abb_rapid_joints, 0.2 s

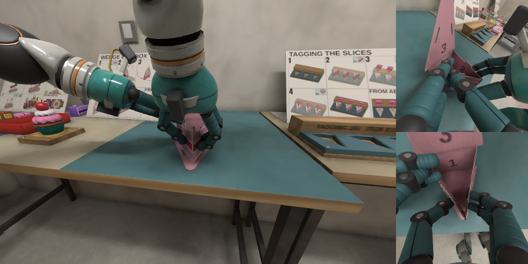R joints 132 39 -108 127 -108 77 51, 429 -60 46, 45 -18 -87, -37 -93 -1, 24, tips 0 -22 145, 12 21 147, -12 18 146. L joints 84 63 -70 114 -64 20 -115, 463 -35 93, 9 -91 -40, -94 -22 28, 0, tips 0 -24 142, 12 -24 158, -12 -23 158. Torso joints 412. Base. Head -12 22. Camera 190 -19 159, 91 -19 -37, -21 -98 0
T_ROB_R: MoveAbsJ [131.9,38.8,-107.7,126.8,-108.3,77.2,50.9], vmax, fine, tool0;
T_ROB_R: g_MoveTo 24.4;
T_ROB_R: Set_thumb [0.0,-22.4,145.0];
T_ROB_R: Set_index [11.5,20.5,146.7];
T_ROB_R: Set_middle [-11.5,17.7,145.9];
T_ROB_L: MoveAbsJ [83.9,63.2,-70.5,114.5,-63.9,20.2,-115.1], vmax, fine, tool0;
T_ROB_L: g_MoveTo 0.0;
T_ROB_L: Set_thumb [0.0,-24.4,141.7];
T_ROB_L: Set_index [11.5,-23.6,157.6];
T_ROB_L: Set_middle [-11.5,-22.5,157.7];
Set_torso [412.0];
Set_base [0.0,0.0,0.0];
Set_head [-12.0,21.9];

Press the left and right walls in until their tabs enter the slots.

T_ROB_R: g_MoveTo 9.4;
T_ROB_R: Set_thumb [0.0,-19.9,145.1];
T_ROB_R: Set_index [11.5,16.9,145.6];
T_ROB_R: Set_middle [-11.5,17.3,145.9];
T_ROB_L: MoveAbsJ [83.7,63.0,-70.5,114.3,-64.0,20.2,-115.2], vmax, fine, tool0;
T_ROB_L: Set_thumb [0.0,-30.4,136.6];
T_ROB_L: Set_index [11.5,-19.5,157.6];
T_ROB_L: Set_middle [-11.5,-18.9,156.7];
Set_head [-11.9,21.9];
